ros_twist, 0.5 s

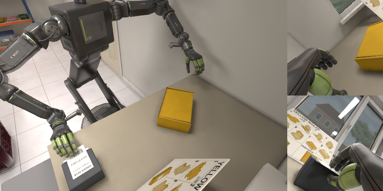R 466 -466 876, 84 -24 -49, 47 -13 87, 15, tips 15 31 125, 21 61 126, 4 61 126, -13 63 122, -27 65 109. L 624 273 942, 35 -21 -91, -80 45 -41, 66, tips 15 -6 124, 21 -87 125, 4 -88 125, -13 -88 122, -27 -90 109. Base. Camera 872 -531 1460, -46 58 -67, 79 62 0

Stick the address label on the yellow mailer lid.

right_twist: {linear: {x: 0.000, y: 0.001, z: 0.000}, angular: {x: 0.00, y: 0.00, z: 0.00}}
right_gripper: {position: 0.001}
right_thumb: {thumb_x: -0.001, thumb_y: 0.015, thumb_z: 0.000}
right_index: {index_x: -0.002, index_y: -0.005, index_z: -0.001}
right_middle: {middle_x: 0.000, middle_y: -0.005, middle_z: -0.001}
right_ring: {ring_x: 0.000, ring_y: -0.015, ring_z: 0.000}
right_little: {little_x: 0.000, little_y: -0.018, little_z: 0.000}
left_twist: {linear: {x: 0.000, y: 0.000, z: 0.000}, angular: {x: 0.00, y: 0.00, z: 0.00}}
left_gripper: {position: 0.066}
left_thumb: {thumb_x: 0.000, thumb_y: 0.000, thumb_z: 0.000}
left_index: {index_x: 0.000, index_y: 0.000, index_z: 0.000}
left_middle: {middle_x: 0.000, middle_y: 0.000, middle_z: 0.000}
left_ring: {ring_x: 0.000, ring_y: 0.000, ring_z: 0.000}
left_little: {little_x: 0.000, little_y: 0.000, little_z: 0.000}
cmd_vel: {linear: {x: 0.000, y: 0.000}, angular: {z: 0.000}}
